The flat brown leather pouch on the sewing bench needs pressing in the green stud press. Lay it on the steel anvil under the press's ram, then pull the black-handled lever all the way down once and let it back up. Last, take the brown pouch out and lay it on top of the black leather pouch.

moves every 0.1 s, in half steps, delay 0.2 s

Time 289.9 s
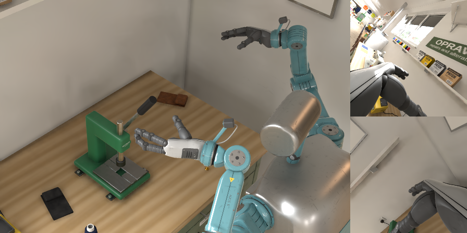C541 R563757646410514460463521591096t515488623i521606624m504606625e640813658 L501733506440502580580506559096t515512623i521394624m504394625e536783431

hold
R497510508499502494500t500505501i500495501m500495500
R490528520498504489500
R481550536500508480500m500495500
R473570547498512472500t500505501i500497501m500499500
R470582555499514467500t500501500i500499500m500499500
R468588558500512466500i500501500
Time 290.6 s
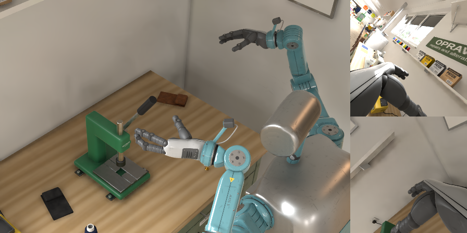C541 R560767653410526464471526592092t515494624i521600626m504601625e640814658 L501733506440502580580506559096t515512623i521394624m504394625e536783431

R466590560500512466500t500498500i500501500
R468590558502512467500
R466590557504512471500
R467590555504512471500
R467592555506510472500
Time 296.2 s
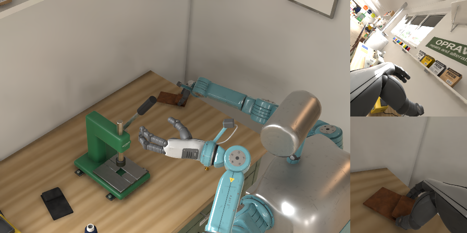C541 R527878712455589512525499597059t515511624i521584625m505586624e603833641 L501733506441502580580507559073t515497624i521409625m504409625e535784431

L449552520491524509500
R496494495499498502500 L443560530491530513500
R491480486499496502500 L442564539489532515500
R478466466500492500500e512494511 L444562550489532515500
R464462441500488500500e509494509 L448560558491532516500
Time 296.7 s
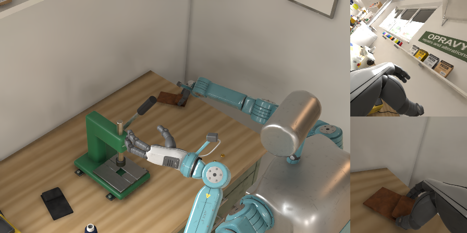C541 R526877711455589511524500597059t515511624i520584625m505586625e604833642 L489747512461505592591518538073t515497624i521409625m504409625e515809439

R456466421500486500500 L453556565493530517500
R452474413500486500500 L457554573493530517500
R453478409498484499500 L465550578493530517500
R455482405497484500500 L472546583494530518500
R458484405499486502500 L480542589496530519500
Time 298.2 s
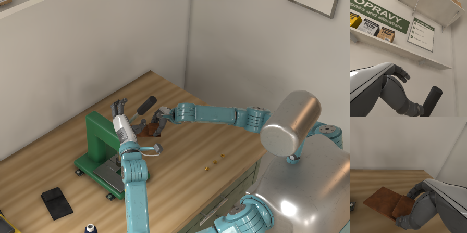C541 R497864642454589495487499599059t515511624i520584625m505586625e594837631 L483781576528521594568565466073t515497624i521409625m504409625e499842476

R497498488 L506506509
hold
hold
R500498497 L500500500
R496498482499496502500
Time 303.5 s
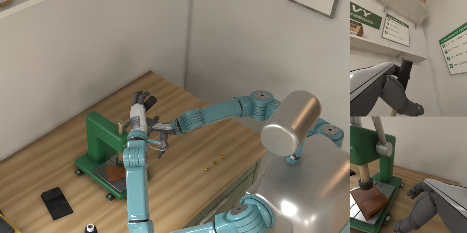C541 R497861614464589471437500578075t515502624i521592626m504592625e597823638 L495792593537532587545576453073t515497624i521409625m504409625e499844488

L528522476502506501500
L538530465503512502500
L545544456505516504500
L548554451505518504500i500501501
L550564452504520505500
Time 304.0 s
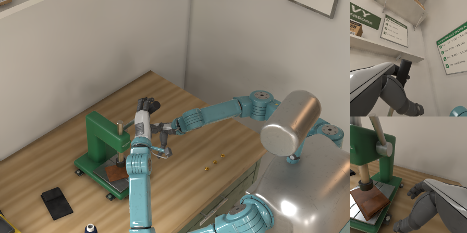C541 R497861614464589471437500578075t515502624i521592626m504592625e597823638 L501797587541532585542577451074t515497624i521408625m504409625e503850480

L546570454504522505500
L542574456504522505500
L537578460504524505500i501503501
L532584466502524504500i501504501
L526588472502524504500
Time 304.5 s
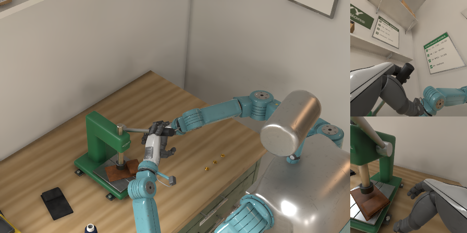C541 R497861614464589471437500578075t515502624i521592626m504592625e597823638 L513815575555531577529580447075t515498624i521406625m504409625e516865474

L518586476502522504500i500505501
L511582481500520503500i500506500
L507572488499516504500i500507500
L503560492499514504500
L499544494499510502500
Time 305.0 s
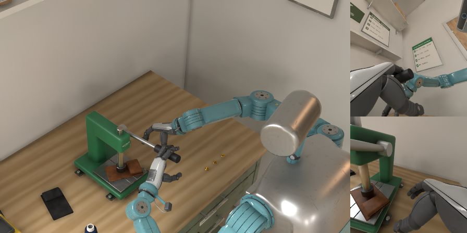C541 R497861614464589471437500578075t515502624i521592626m504592625e597823638 L519837568569532565515582444075t515498624i522408625m504408625e527875474

L497534498497506500500i499505501
L498522499498504499500m500503500
hold
hold
L498492503498494499500i498507501m499505501
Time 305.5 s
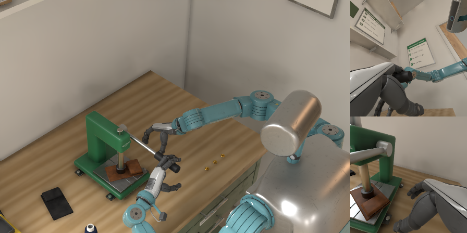C541 R497860614464589471437500578075t515502624i521592626m504592625e597823638 L520843567572532561511582444076t515498624i522407625m505405625e528876476

L496470505497488498500m499506501
L493442510498484496500e482486487
L488422516499480494500e471478489
L482414524499476494500
L476412530498474493500
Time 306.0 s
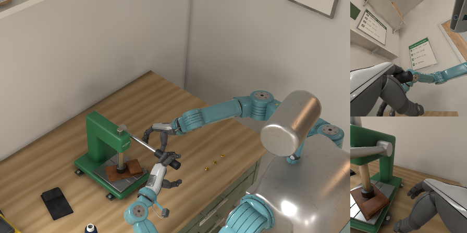C541 R497861614464589471437500578075t515502624i521592626m504592625e597823638 L519834568568532566515582444072t515498624i521410626m504411626e524873474

L471414533498474493500m500498499
L466416540498474493500i499503500
L460420545498474493500m500498500
L456424547498476496500i500502500
L452432549498478496500i500501500
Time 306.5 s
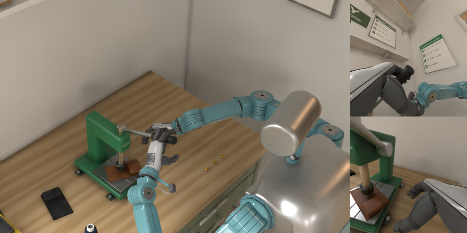C541 R497861614464589471437500578075t515502624i521592626m504592625e597823638 L512811576554531578531579447072t515498624i521411626m504410625e510860475

L450438552496478495500
L451448551496480495500i500500501
L458458544497482498500
L467470535498488499500i501500500
L475480524
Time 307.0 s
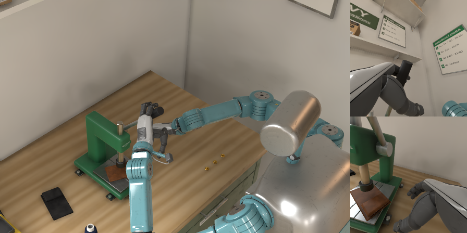C541 R497861614464589471437500578075t515502624i521592626m504592625e597823638 L500796589541532586542576451073t515498624i520410626m504409626e500845483

L487488515
L495494506
Li500499500
hold
hold
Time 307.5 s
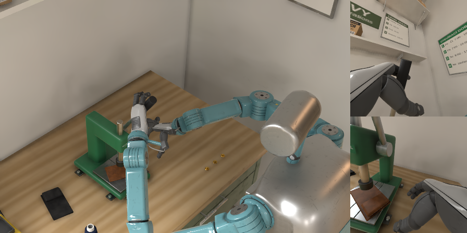C541 R497861614464589471437500578075t515502624i521592626m504592625e597823638 L495792593538533587544576452073t515498624i521410626m504409626e498843487

hold
R516494512500506500500 L485498489493496502500t500503501i500496500m500497500
R534486522500512500500 L471498479485494507500
R551478535500518500500 L454498469479492512500t500502500
R561474542500522500500e544484535 L440504464472490514500
R567472547500524500500e548480535 L436516458468488516500
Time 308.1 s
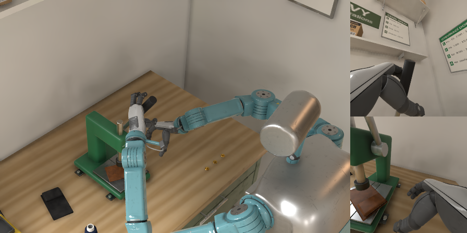C541 R501859617462589473442500581075t515502624i521592626m504592625e602822642 L491792590534540585543574449079t515501625i521406626m504407626e497839484

R569472545500522500500e550482534 L447532454467488518500
R569472545501522498500 L473554458465488517500
R567472547501524498500 L500568466465490517500
R569472545498524499500 L523574475464490519500
R565474543498522499500 L536576484464492519500
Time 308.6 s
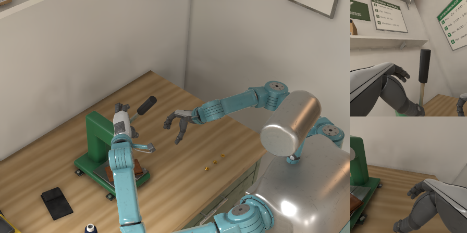C541 R519851630457588482460499592075t515502624i521592626m504592625e615818651 L479802579518567573539563433080t515501624i521405626m504406626e496831474

R551478535500518500500e537484514 L541576495465492517500
R536486526501514498500 L542578503465492517500
R518492513 L542578511467492518500
R506498505 L540578519467494518500
L534578528464494519500
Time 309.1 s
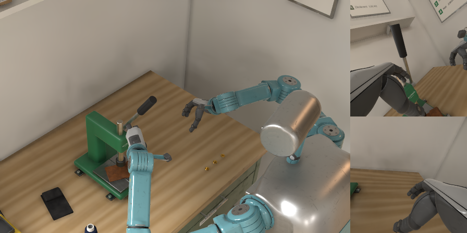C541 R532846639455588489476500597075t515502624i521592626m504592625e624816654 L488823576500587549536545419080t515501624i521405626m504406626e497830471

L529578536464494519500
L521576543466496520500
L511576550466496520500
L499572559466496520500
L488568563466496520500
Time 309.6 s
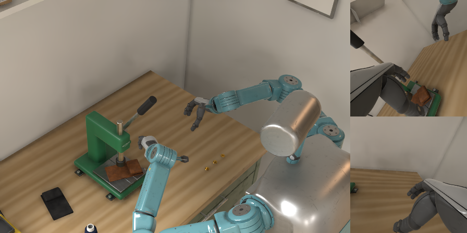C541 R532845639455589489476500597075t515502624i521592626m504592625e623815654 L494846585480597516535522409080t515501624i521405626m504406626e495834490

L480558562469496519500
L472548559471498519500e513490581
L470536545478498516500e511488560
L474524528485498511500
L486512512
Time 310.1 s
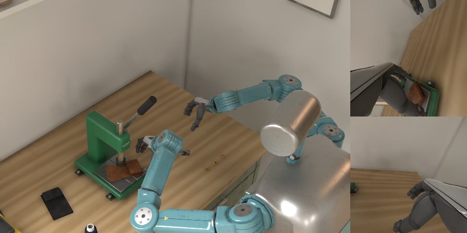C541 R532845639455589489476500597075t515502624i521592626m504592625e623815654 L488860599465593489535502407080t515501624i521405626m504406626e498833513

hold
hold
L500500500
L497502500
L486514495
L475526490
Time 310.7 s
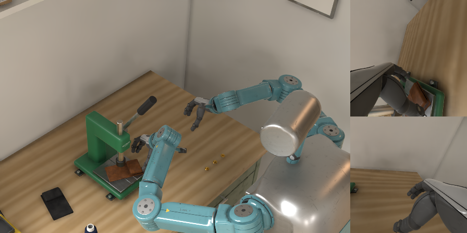C541 R532845639455589489476500597075t515502624i521592626m504592625e624816654 L486861600463592486536500407080t515501624i521405626m504406626e498833515

L474536488
L480536493
L491522496
L497508498
hold
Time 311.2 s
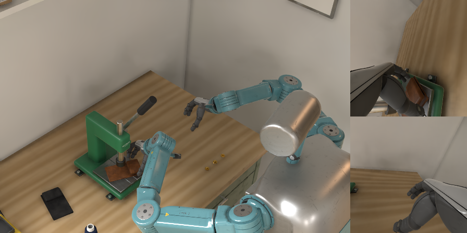C541 R532846639455589489476500597075t515502624i521592626m504592625e624816654 L481868598463592486536500407080t515501624i521405626m504406626e498836511

hold
Lt500494500i500504500m500505500
hold
Lt500494500i500504500m500505500
Lt500495500i500504500m500505500
Lt500495500i500504500m500505500
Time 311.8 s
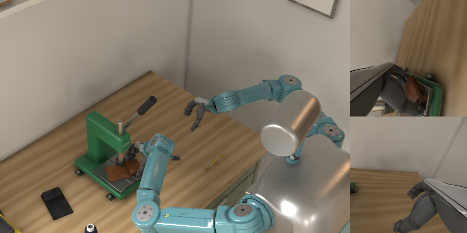C541 R532845639455589489476500597075t515502624i521592626m504592625e623816654 L481869598463592486536500407070t515495624i521409626m504411626e498837511

Lt500500501i500499500m500505500
Lt500501500m500505500
Lt500491500i500505500m500502499
Lt502474497i499517499m500507498
Lt503460492i499526497m501512497
L508496493t503458490i499527497m501515497
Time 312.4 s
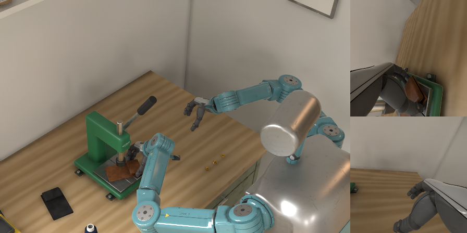C541 R532845639455589489476500597075t515502624i521592626m504592625e623816654 L481869598463592486536500407063t515492624i521412625m504416625e498836511

L518490479499496502500t503457488i500526496m500519496
L529480457499490502500m500520496
L536476430500486500500
L523478410500484500500
L496480400498484499500e487486423
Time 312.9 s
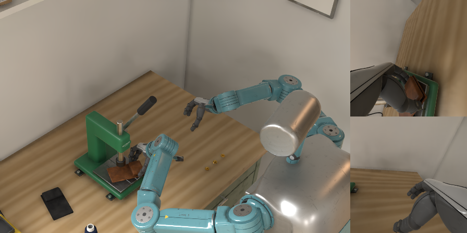C541 R532846639455589489476500597075t515502624i521592626m504592625e623816654 L486866592463591484540500408058t515489625i520416625m504415625e497836506

L462480406498484499500e488478417
L433480419498482499500
L413486436500482500500
L400490454500482500500
L391494470500484500500
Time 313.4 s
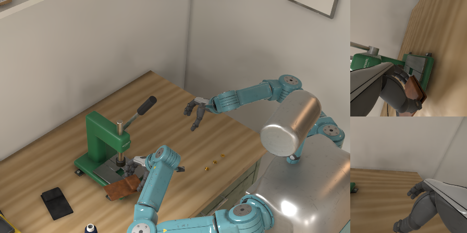C541 R532845639455589489476500597075t515502624i521592626m504592625e624815654 L478861569466592479553500415058t515489625i520416625m504415625e495833487

L387496485500484500500
L388500495500484500500
L389502506499484502500
L389506516499484502500
L390508526500484503500e497484572
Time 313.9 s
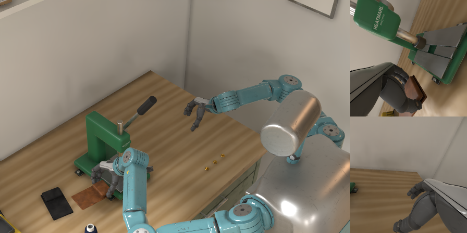C541 R532845639455589489476500597075t515502624i521592626m504592625e624815654 L450860563470592474565500424058t515489625i520416625m504415626e494830489

L398512532500484503500
L410516536500486503500
L424520536500488503500
L444520533500490503500
L465516524500494503500
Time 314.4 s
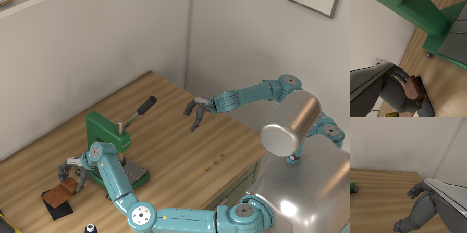C541 R532845639455589489476500597075t515502624i521592626m504592625e623815654 L424863569475592470575499434058t515489625i520416625m504415626e496826511

L484508515t501458488
L495502506
hold
hold
L500514503500500500500
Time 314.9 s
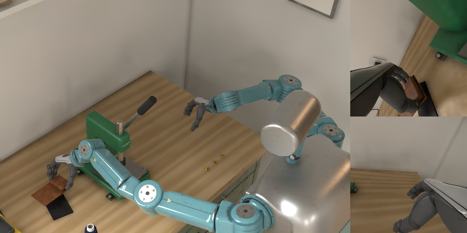C541 R532845639455589489476500597075t515502624i521592626m504592625e624815654 L417866573475592469578500437058t514489624i520416625m504415626e499823521

L499526504501500498500
L498532506504500498500
L499528504504500498500
L500524503
L500518500501500498500
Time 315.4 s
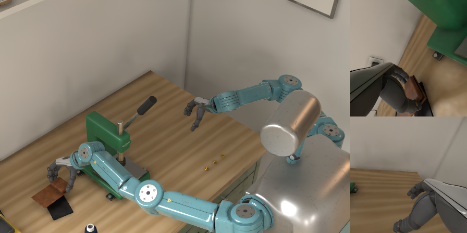C541 R532846639455589489476500597075t515502624i521592626m504592625e624816654 L417871574476592471578500437058t514489624i520416625m504415626e500825523

L500510500
hold
hold
Lt502467493i501520498m500515497
Lt501489499i500507500m500505499
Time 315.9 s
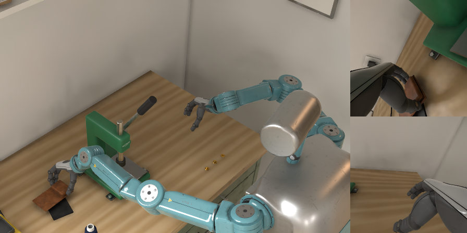C541 R532845639455589489476500597075t515502624i521592626m504592625e624815654 L417874574477593471578500437059t514490624i521416625m504415626e500826524

Lt500501500i500499500m500499500
Lt500501500i500499500m500499500
Lt500501500i500498500m500498500
Lt500501500i500498500m500498500
Lt500505500i500494500m500495500
Lt501511500i500488500m500491500
Lt501507500i501488500m500494500
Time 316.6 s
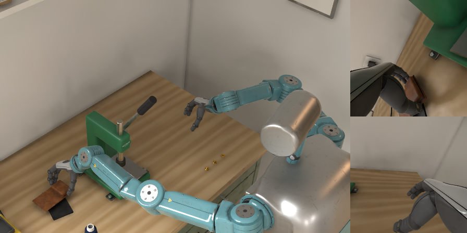C541 R532845639455589489476500597075t515502624i521592626m504592625e624816654 L417874574477593471578500437067t514493624i520411625m504411626e500826524

Lt501503500i501496500m500499500
Lt501499500i500504500m500502500
L500500500i500506500
Lt500499500i500504500
Li500502500
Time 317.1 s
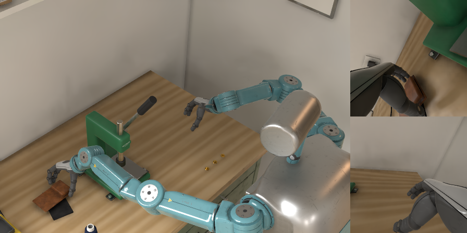C541 R532845639455589489476500597075t515502624i521592626m504592625e624815654 L417874574477593471578500437078t515500624i521406626m504407626e500826524

L500498500
L500484500
L500464500
L500442500
L499428502
L499422502
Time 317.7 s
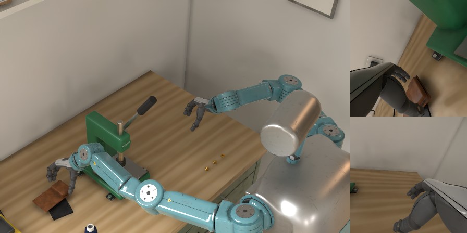C541 R532845639455589489476500597075t515502624i521592626m504592625e624816654 L417868574477593471578500437077t515499624i521407626m504407626e499823523

L499428502
L500442500
L500460500
L500480500
hold
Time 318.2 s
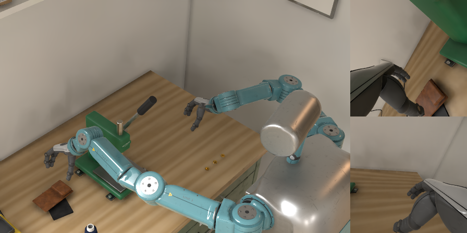C541 R532845639455589489476500597075t515502624i521592626m504592625e624815654 L417851574477593471578500437077t515499624i521407626m504407626e499815525

hold
hold
hold
hold
hold
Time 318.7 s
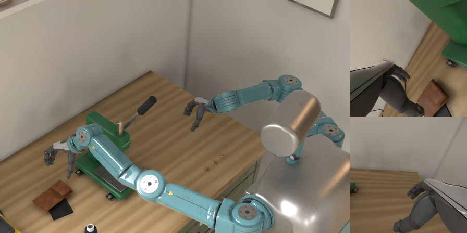C541 R532845639455589489476500597075t515502624i521592626m504592625e624816654 L417850574477593471578500437077t515499624i521407626m504407626e499814525

hold
hold
hold
hold
hold
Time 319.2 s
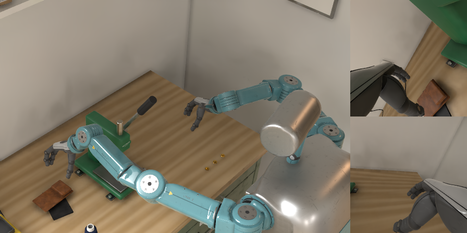C541 R532845639455589489476500597075t515502624i521592626m504592625e624815654 L417850574477593471578500437077t515499624i521407626m504407626e499814525

done
